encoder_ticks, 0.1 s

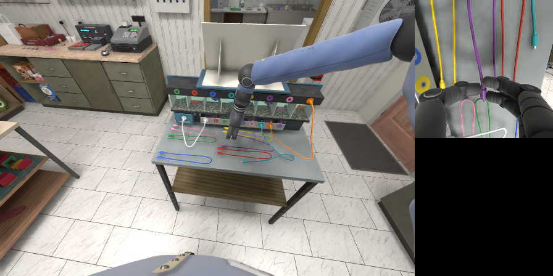R joints 106 22 -123 99 -55 13 -7, 767 -45 67, -4 11 -99, -99 11 5, 3, tips 0 -15 159, 15 6 160, -15 15 161. Torso joints 741. Base. Camera 138 7 706, 67 9 -73, 13 -99 0
3251,2303,647,3180,1417,2199,1968,3,0,-15,159,15,6,160,-15,15,161,741,0,0,2048

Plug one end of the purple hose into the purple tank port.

3271,2367,644,3242,1411,2174,2013,0,0,-6,154,15,-1,156,-15,6,157,741,0,0,2048
